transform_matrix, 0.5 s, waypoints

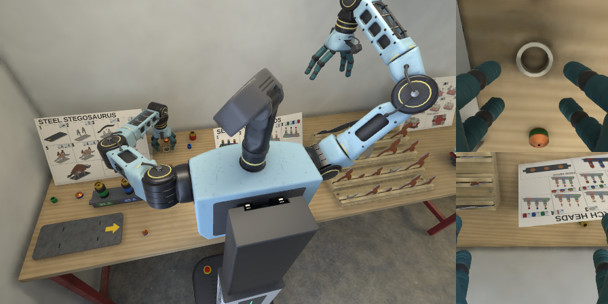R 328 -342 532, 0 0 -100, 0 100 0, 112, tips 19 -66 131, 19 66 131, -19 66 131, -19 -66 131. L 560 254 49, 0 0 -100, 0 -100 0, 51, tips 19 34 131, 19 -33 131, -19 -33 131, -19 33 131. Base. Camera -313 172 922, 65 -19 -74, -22 -97 5
right matrix: -1.000 -0.001 -0.002 0.328 -0.001 1.000 0.001 -0.342 0.002 0.001 -1.000 0.532; gripper: 0.112; thumb: 0.019 -0.066 0.131; index: 0.019 0.066 0.131; middle: -0.019 0.066 0.131; ring: -0.019 -0.066 0.131
left matrix: 1.000 0.002 0.002 0.560 0.002 -1.000 0.002 0.254 0.002 -0.002 -1.000 0.049; gripper: 0.051; thumb: 0.019 0.034 0.131; index: 0.019 -0.033 0.131; middle: -0.019 -0.033 0.131; ring: -0.019 0.033 0.131
base: 0.000 0.000 0.000

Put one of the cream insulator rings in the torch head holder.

right matrix: -1.000 -0.001 -0.001 0.328 -0.001 1.000 0.002 -0.342 0.001 0.002 -1.000 0.532
left matrix: 1.000 0.003 -0.004 0.554 0.003 -1.000 0.002 0.251 -0.004 -0.002 -1.000 0.014; index: 0.019 -0.034 0.131; middle: -0.019 -0.034 0.131; ring: -0.019 0.034 0.131
